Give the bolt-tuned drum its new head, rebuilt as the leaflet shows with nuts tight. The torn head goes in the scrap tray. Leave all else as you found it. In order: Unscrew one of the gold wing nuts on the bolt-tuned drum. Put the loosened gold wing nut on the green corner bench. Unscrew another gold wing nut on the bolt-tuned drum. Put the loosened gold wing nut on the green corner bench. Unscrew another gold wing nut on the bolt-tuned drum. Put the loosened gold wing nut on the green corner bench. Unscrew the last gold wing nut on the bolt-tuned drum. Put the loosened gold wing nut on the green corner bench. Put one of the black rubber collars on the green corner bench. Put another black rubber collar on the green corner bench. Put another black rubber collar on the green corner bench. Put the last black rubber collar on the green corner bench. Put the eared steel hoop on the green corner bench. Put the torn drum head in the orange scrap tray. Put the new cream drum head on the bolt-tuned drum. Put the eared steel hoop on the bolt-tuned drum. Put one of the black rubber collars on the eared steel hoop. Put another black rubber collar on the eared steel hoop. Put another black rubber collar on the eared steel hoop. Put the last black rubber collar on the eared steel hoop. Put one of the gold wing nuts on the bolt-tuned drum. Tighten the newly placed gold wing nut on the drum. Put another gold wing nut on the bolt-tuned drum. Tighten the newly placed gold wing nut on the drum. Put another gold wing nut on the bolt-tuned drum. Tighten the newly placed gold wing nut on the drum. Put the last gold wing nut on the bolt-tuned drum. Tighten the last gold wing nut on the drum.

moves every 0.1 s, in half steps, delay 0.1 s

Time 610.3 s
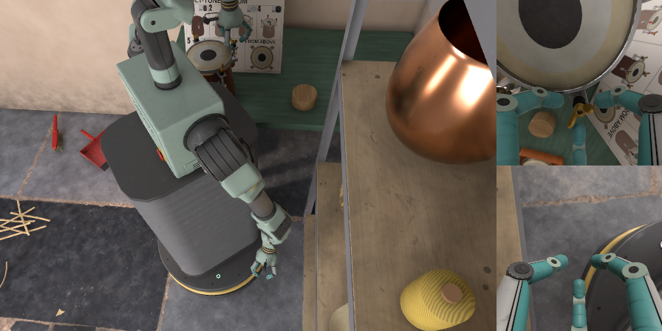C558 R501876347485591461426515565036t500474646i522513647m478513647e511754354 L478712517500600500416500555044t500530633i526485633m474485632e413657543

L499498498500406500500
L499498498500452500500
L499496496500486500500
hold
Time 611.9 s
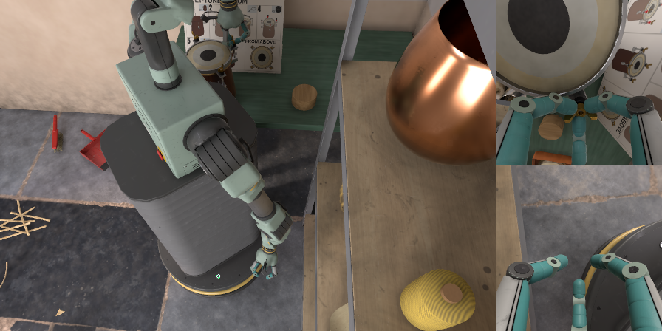C558 R501876347485591461426515565036t500474646i522513647m478513647e511754354 L478712517500600499459501591011t500515631i510495631m488493632e413655543

L498496501500644500500i489506492m512507491
L500496500500646500500e503480497
L500496500502646499500
L500496500502646499500
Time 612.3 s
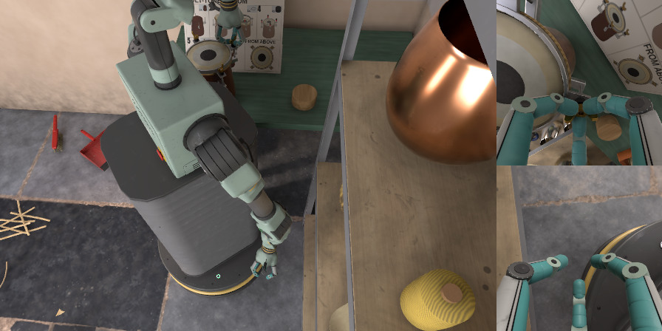C558 R501876347485591461426515565036t500474646i522513647m478513647e511754354 L478712517500600499544501590010t500514631i509495630m487493632e412652542

L502496499502646499500t500494496i490505493m512507492
L502496499500646500500
L502496499500646500500i491504494m511506493
L501496497500644500500i492504494e505480496
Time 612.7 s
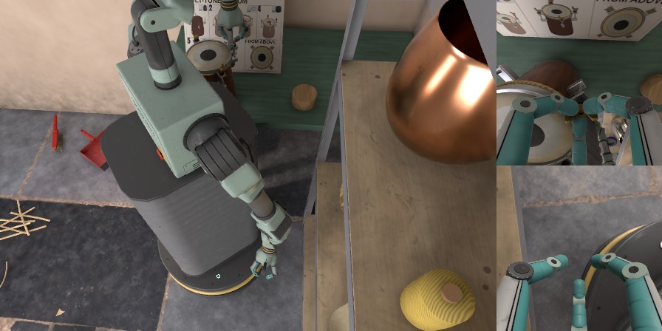C558 R501876347485591461426515565036t500474646i522513647m478513647e511754354 L478712518500600500597500524010t500514631i509495631m487493632e412651542

L501496497502644499500t500495496m510505493
L500496496502646499500i493503495
L500496496502646499500
L500496496500646500500t500495497m510505494
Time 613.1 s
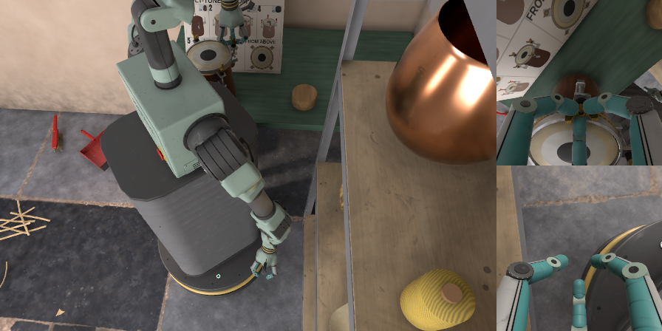C558 R501876347485591461426515565036t500474646i522513647m478513647e510754354 L478712518500600501581500441010t500514631i509496631m487493632e413648542

L500496494500644500500
L500496494500644500500e505486496
L498496494500646500500
L498496494500646500500
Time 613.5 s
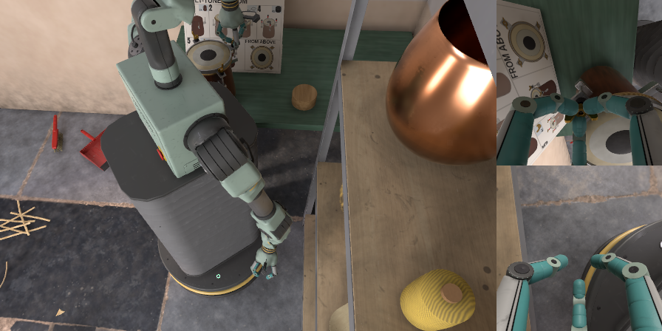C558 R501876347485591461426515565036t500474646i522513647m478513647e511754354 L479712517500600500506500400010t500514631i510496631m488493632e413646541

L498496494500646500500
L496496495500644500500e500484496
L496496495500638500500
L497496497500596500500i493502496m509505494
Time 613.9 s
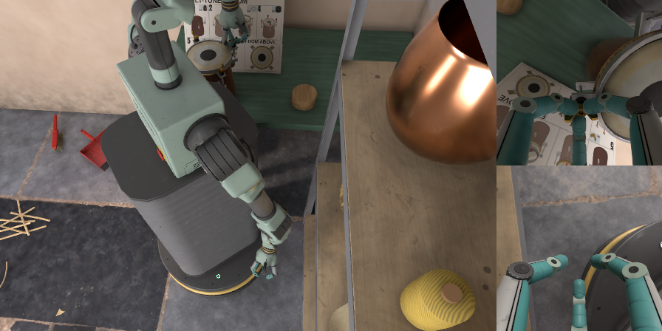C558 R501876347485591461426515565036t500474646i522513647m478513647e511754353 L479712517500600500428500431010t500514632i510496631m488493632e413643540

L497496497500550500500t500496497m508505494
hold
hold
hold
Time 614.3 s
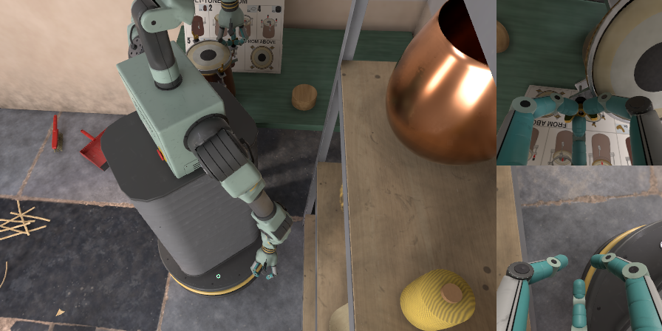C558 R501876347485591461426515565036t500474646i522513647m478513647e511754353 L479712517500600500414500448010t500514631i510495631m488493632e413643540

L497496499500496500500t500498498i497501498m504502497
L496496500500494500500t500499500i499500500m501500500
L496496500500492500500t500502500i501499500m499499500
L496498501500482500500t500503500i502499500m497499500
L496498501500444500500t500505500i503499500m496499500
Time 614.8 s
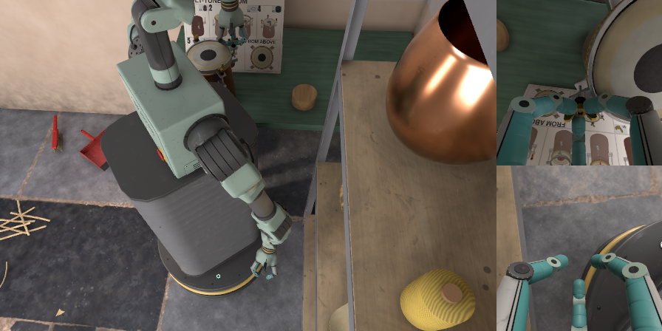C558 R501876347485591461426515565036t500474646i522513647m478513647e511754353 L478712517500600500416500445014t500516632i511494632m486491632e413643540

L496498501500402500500t500509501i509495500m493497500
L497498499499372498500t500515502i516490500m489494500
L499498498499362498500t500511501i516488500e501508502
L500498500500360500500t500506500i513489500
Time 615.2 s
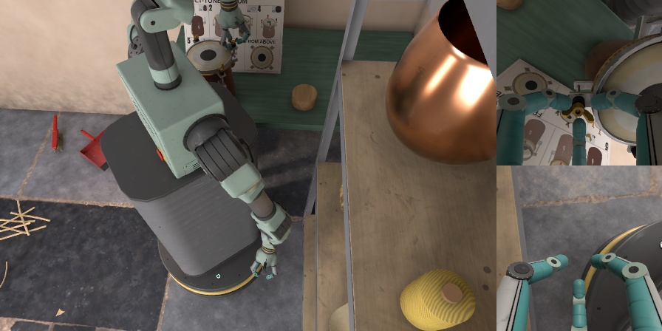C558 R501876347485591461426515565036t500474646i522513647m478513647e511754354 L478712517501600500468500405040t500529633i525487632m477487632e412645541

L499496498500360500500i505495500
L499496498500360500500i498501501
L499498496502360499500i496503501
L499498498500358500500t500499500i496503501
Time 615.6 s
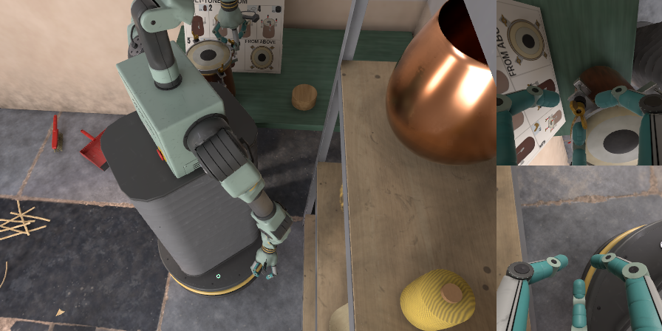C558 R501876347485591461426515565036t500474646i522513647m478513647e511754354 L478712517500600500549500413046t500531633i528483632m474485632e412647541

L499498498500358500500
L499496498500358500500e505508502
L499496498500360500500
L499496496500360500500
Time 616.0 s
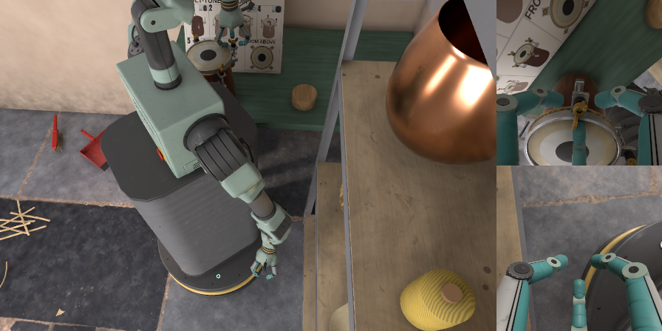C558 R501876347485591461426515565036t500474646i522513647m478513647e511754354 L478712517500600500598500480044t500530633i526485633m474485632e413649542

L499498496500360500500
L499498496500360500500
L499498498501360502500e505508502
L499498498500360500500
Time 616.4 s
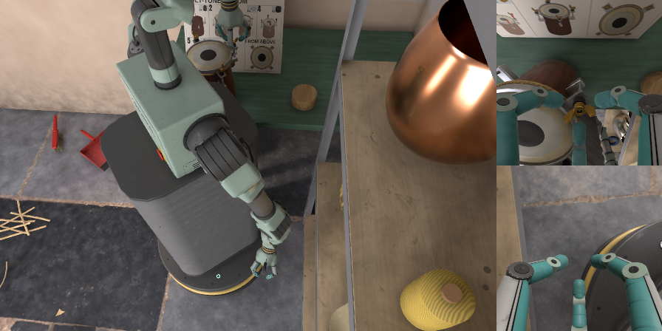C558 R501876347485591461426515565036t500474646i522513647m478513647e510754354 L478712517500600500580501560044t500530633i526485633m474485632e413652542

L499496498500360500500
L499496496500360500500
L499498496500368500500
L499498498500406500500
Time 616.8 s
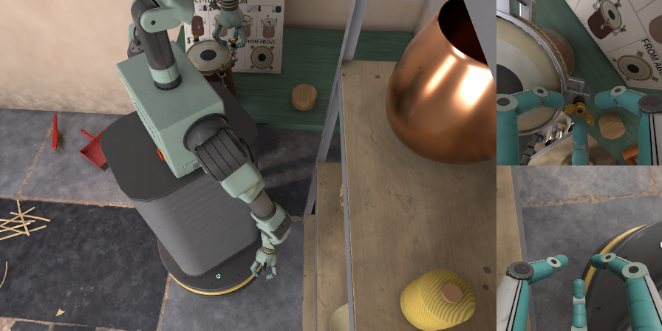C558 R501876347485591461426515565036t500474646i522513647m478513647e511754354 L478712517500600499509501600044t500530633i526485633m474485632e413654543

hold
hold
hold
hold
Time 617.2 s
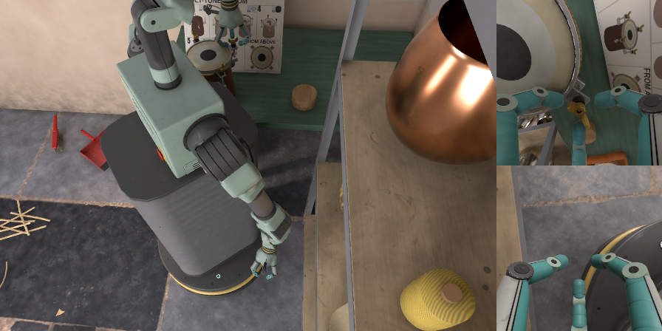C558 R501876347485591461426515565036t500474646i522513647m478513647e511754354 L478712517500600499488501599044t500530633i526485633m474485632e413655543

L500498494501494502500t500490500i492504500m507504500
L501498491501486502500t500486500i489506500m510506500e511494500
L501498491500482500500i489506500m510506500e510494498
L500496494500490500500m507504500
L499496496500536500500t500501498i497502497m503502498
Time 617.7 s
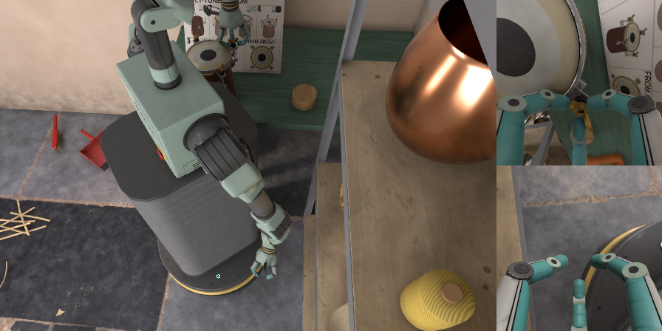C558 R501876347485591461426515565036t500474646i522513647m478513647e511754354 L478712516499600499480501598021t500517633i516491633m483490633e414654543

L497496497500588500500t500498496i494504494m506503495
L497498497502630499500t500494494i490506491m510506491
L496498500502644499500t500493495i490506492
L496496500500646500500t500491496i491507494m508505495e497482497
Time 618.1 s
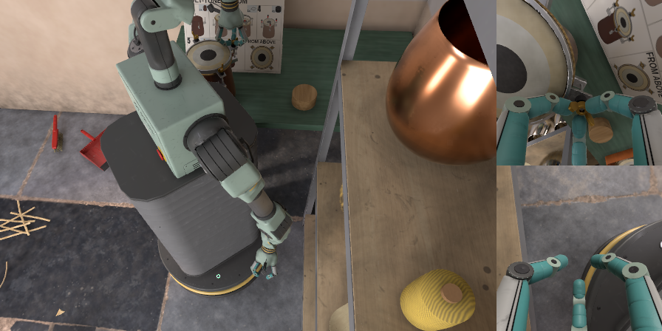C558 R501876347485591461426515565036t500474646i522513647m478513647e511754354 L478712516499600500531500595010t500517630i509493628m490494627e413653543

L496496501500646500500i493507496m508504496
L496496501500646500500t500491496m508505496
L498498501500646500500i493507495
L499500503500646500500m509505494
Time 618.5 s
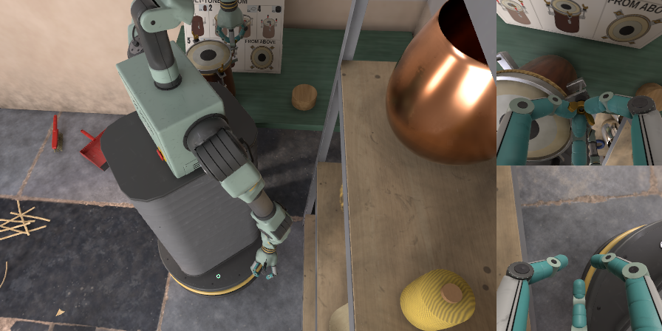C558 R501876347485591461426515565036t500474646i522513647m478513647e511754354 L477711517500600500593500537010t500516631i509492629m490494629e412650542

L501500502500646500500e501488497
L501500502500646500500
L503500501500646500500
L503500501500646500500
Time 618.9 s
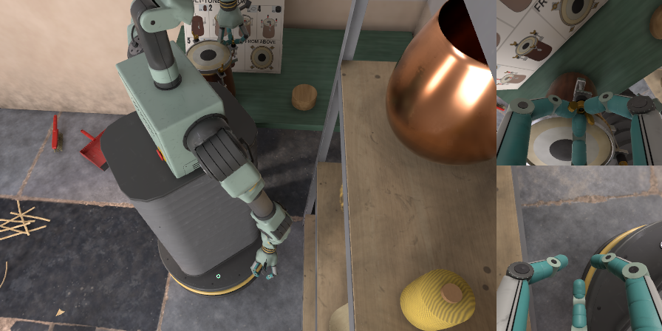C558 R501876347485591461426515565036t500474646i522513647m478513647e511754354 L477711517500600500588500452010t500516631i509492629m490494629e412648542

L503500501500646500500e505486496
L504500499500646500500
L504500499500646500500
L503500497500646500500
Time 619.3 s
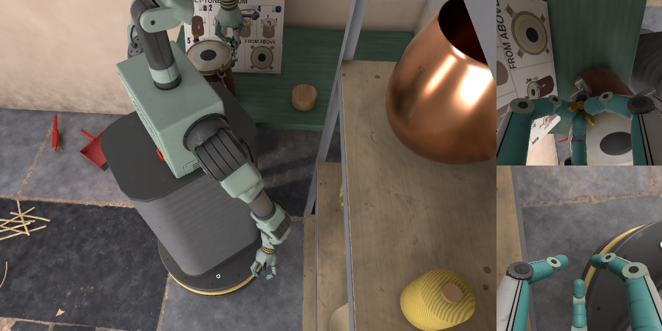C558 R501876347485591461426515565036t500474646i522513647m478513647e511754354 L478712518500600500519500402010t500516631i508492629m490494629e412646541

L505500496500646500500e508484497
L504500494500646500500
L502500495500638500500
L502500495500596500500
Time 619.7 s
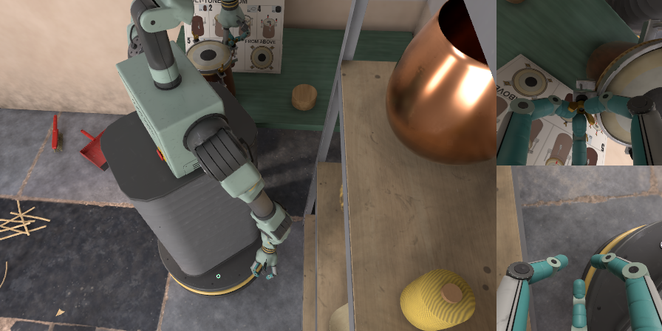C558 R501876347485591461426515565036t500474646i522513647m478513647e511754354 L479712518500600500436500423010t500516631i508492629m490494629e413643540

L500500496500550500500
hold
hold
hold
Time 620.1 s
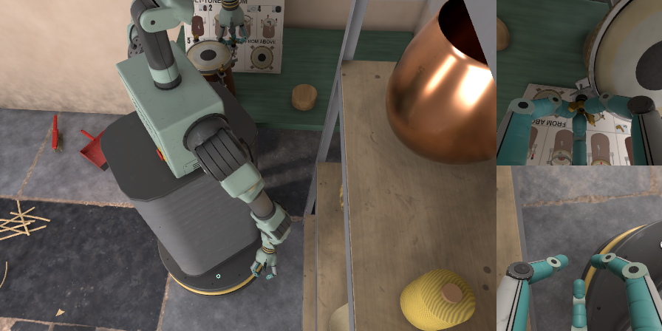C558 R501876347485591461426515565036t500474646i522513647m478513647e511754354 L479712518500600500415500447010t500516631i508492629m490494629e413643540

L499500496500496500500t500493496i495506496m507504495
L496500495500494500500t500498499i498502499m503501499
L495500493500492500500t500501500i501500500m499500500
L493500492500482500500t500502500i502499500m498499500
L493500492500442500500t500504500i504499500m497499500
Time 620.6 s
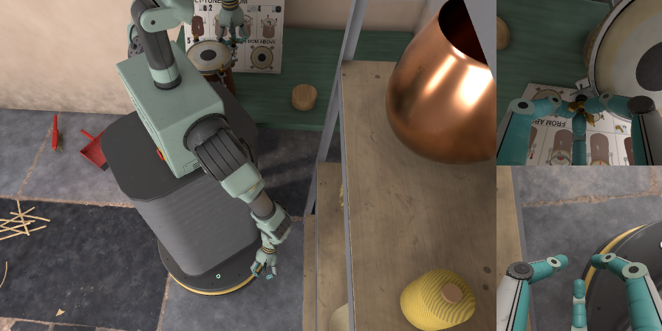C558 R501876347485591461426515565036t500474646i522513647m478513647e511754354 L479712517500600500417500445011t500517632i508491629m490494629e413643540

L493500494500396500500t500505500i505498500m496498500e503508501
L496498495500364500500t500511500i516494502m487493502e501506502
L499498496500352500500t500510501i518494503m484492503
L499498496500350500500i512496503m483493503
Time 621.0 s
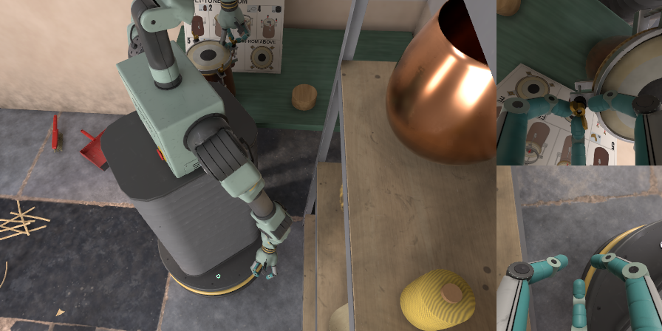C558 R501876347485591461426515565036t500474646i522513647m478513647e511754354 L478712517501600500461500408029t500525632i518488630m483488630e412644541

L497498497500350500500m487495502
L497496497500352500500m497499501
L499496498500352500500m503501500
L499498498500350500500m505502500e505508502
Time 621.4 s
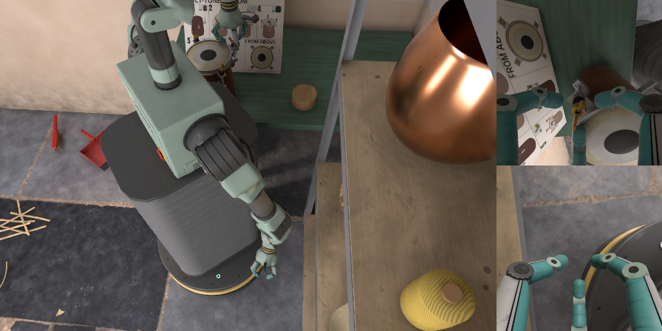C558 R501876347485591461426515565036t500474646i522513647m478513647e511754354 L478712517500600500549500413047t500530633i526485632m469483632e412648541

L501498497500350500500
L499498496500350500500
L499496496500352500500
L499498498500352500500
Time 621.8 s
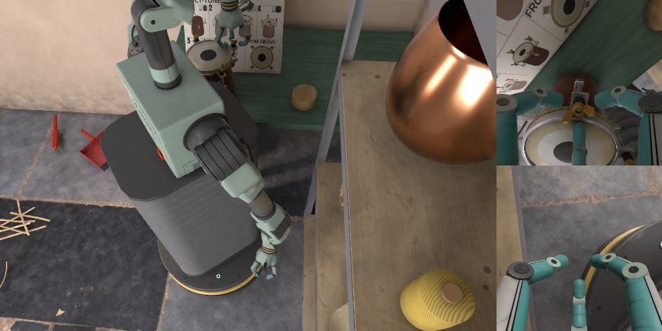C558 R501876347485591461426515565036t500474646i522513647m478513647e510754354 L478712517500600500599500484044t500530633i526485632m474485632e413649542

L499496498501352502500
L499498498501352502500e507508502
L499496498501352502500
L499498498502352499500
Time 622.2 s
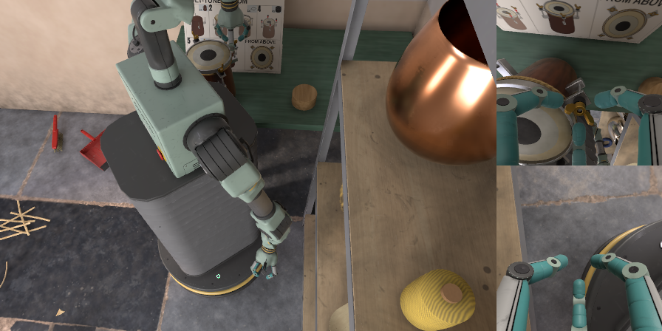C558 R501876347485591461426515565036t500474646i522513647m478513647e511754354 L478712517499600500574501567044t500530633i526485632m474485632e413651542

L499498496502350499500
L499498496500350500500
L499498498500360500500e501508502
L499496498500402500500
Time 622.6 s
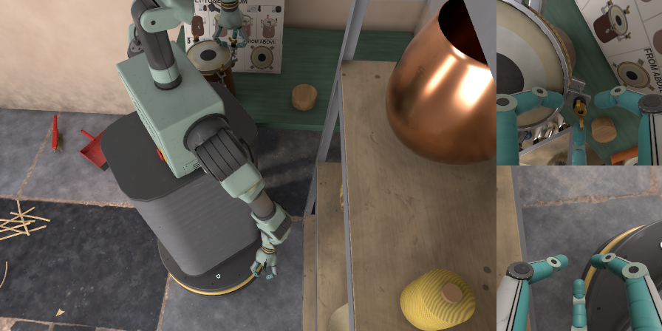C558 R501876347485591461426515565036t500474646i522513647m478513647e511754354 L478712517500600500494500600044t500530633i526485632m474485632e413654543

L499496498500450500500
hold
hold
L499498498500500500500
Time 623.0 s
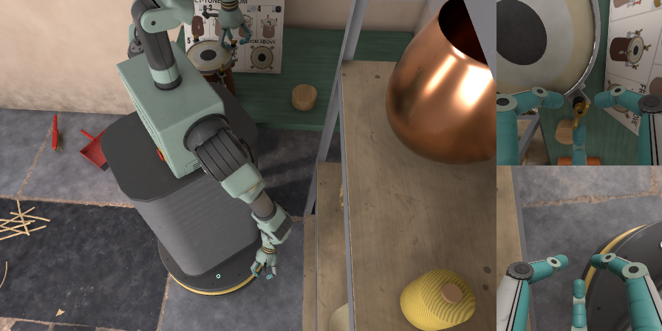C558 R501876347485591461426515565036t500474646i522513647m478513647e511754353 L478712517500600499462500593044t500530633i526485632m474485632e413654543

Lt500494500i497502500m503502500
L501498497500494500500t500486500i490506500m510506500
L502498499502490499500i490506500
L502496499502486499500t500490500i490506500m510506500
L502496499502494499500t500503499i498501499m501501499
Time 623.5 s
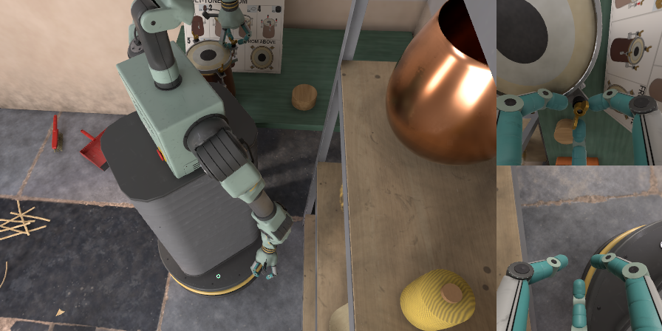C558 R501876347485591461426515565036t500474646i522513647m478513647e511754353 L478712517500600500459500591023t500517633i518490633m482489633e413654543

L500496496500536500500t500499497i494503496m506503496
L500498496500586500500t500494495i490506493m510506493
L499498496500624500500t500490495i487508492m513508492
L497498497500638500500i489507493m512506493
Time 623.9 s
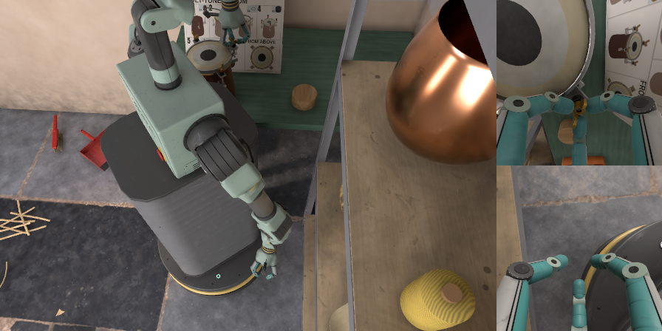C558 R501876347485591461426515565036t500474646i522513647m478513647e511754353 L479712517500600500485500599013t500514630i513493630m487494630e414654543

L497496497500640500500t500495498i490506494m509503495
L497498497500640500500t500494497i489507493m511503493
L497498497500640500500e503484497
L497498497500640500500t500492496i488509491m513504491
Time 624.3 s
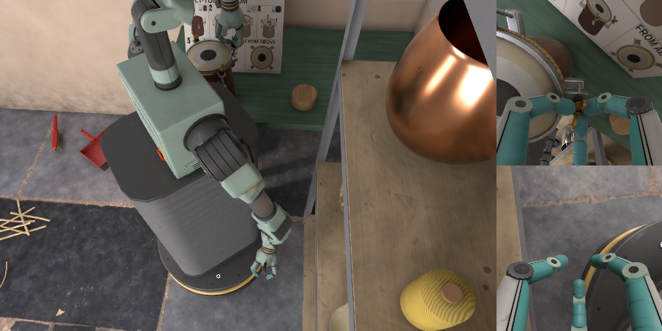C558 R501876347485591461426515565036t500474646i522513647m478513647e511754353 L479712517500600500563500578011t500513630i512492630m487495631e413652542

L497498497500640500500
L497498497500640500500
L497498499500640500500e497484497
L497498499500640500500
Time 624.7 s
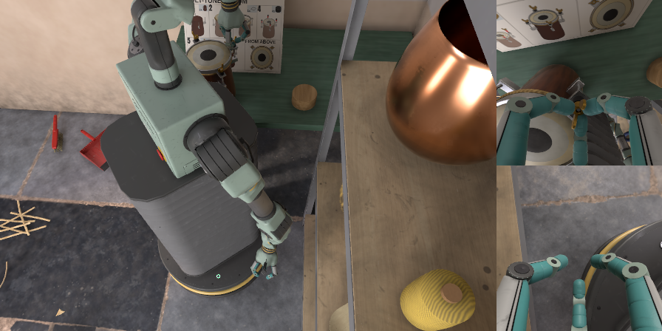C558 R501876347485591461426515565036t500474646i522513647m478513647e511754354 L478712517500600501600500504011t500513630i512492631m488495631e413649542

L497498499500640500500
L497498499500640500500
L498498501498640501500
L498498501498640501500
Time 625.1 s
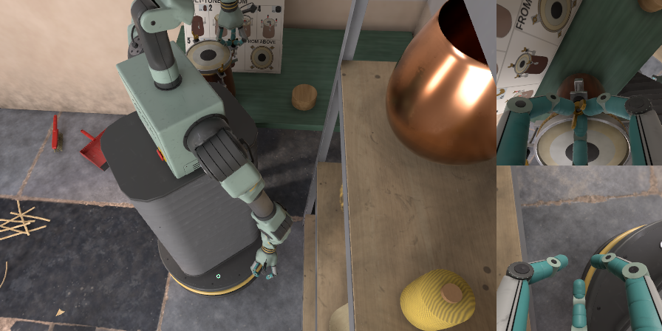C558 R501876347485591461426515565036t500474646i522513647m478513647e511754353 L478712517500600501570501428011t500513630i512492631m488495631e413647541

L498498501500640500500e499484496
L500498500500640500500i488510491m514503491
L500498500500640500500
L500498500500640500500
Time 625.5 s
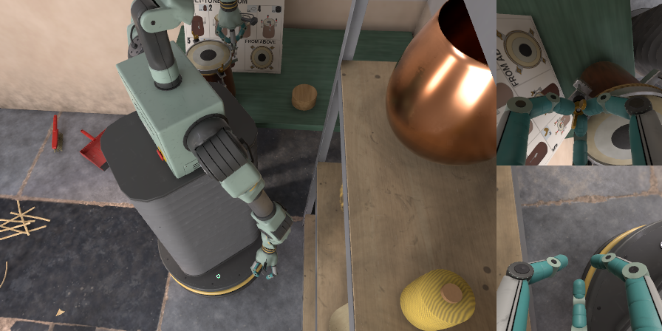C558 R501876347485591461426515565036t500474646i522513647m478513647e511754354 L478712517500600500493500400011t500513630i512492631m488495631e412645541

L502498499500640500500
L502498499500634500500
L502498499500594500500
L501498497500548500500t500493496i489509491
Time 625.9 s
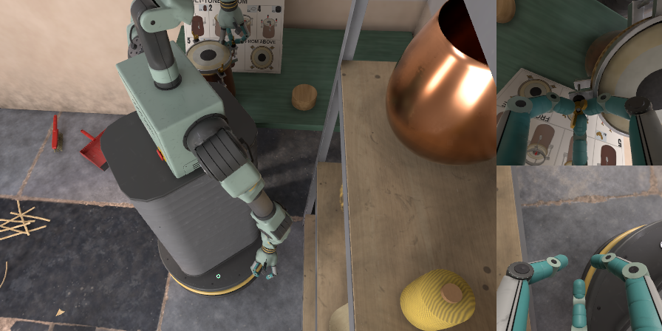C558 R501876347485591461426515565036t500474646i522513647m478513647e511754354 L478712517500600500422500438010t500513630i513492631m489495631e412644540

hold
hold
hold
Lt500497498i494505496m506501495
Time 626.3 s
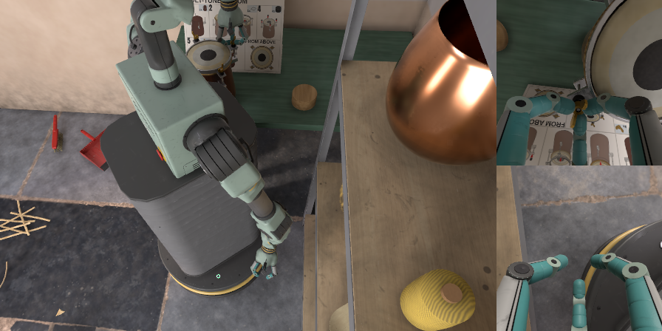C558 R501876347485591461426515565036t500474646i522513647m478513647e511754354 L478712517500600499415500447010t500513631i513492631m489495631e412644540

L500498496502496499500t500499500i499500500m500501500
L500498494502492499500t500502500i501499500m499499500
L500498494500482500500t500503500i502498500m497498500
L500500494500444500500t500504500i503498500m497497500e506498500
L500498494500404500500t500509501i508496500m492494500
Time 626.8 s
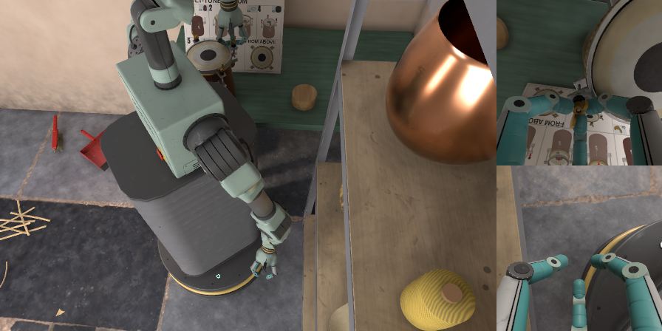C558 R501876347485591461426515565036t500474646i522513647m478513647e511754354 L478712517501600500418500442015t500515631i514491631m487494631e412644540

L500498494501372502500t500517503i511494501m487492501
L499496496500362500500t500518503m489493501
L499498498500360500500i506497501
L499498498500360500500t500501499
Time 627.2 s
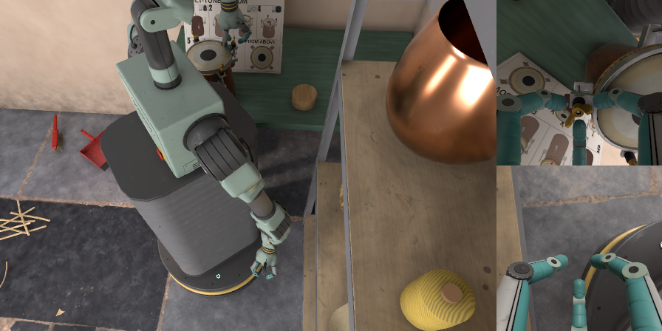C558 R501876347485591461426515565036t500474646i522513647m478513647e510754354 L478712517500600500478500402043t500533634i524486632m476486632e413646541

L499498498500360500500t500496499e505508502
L499496498500360500500
L497496499500362500500
L499496496500362500500t500499500
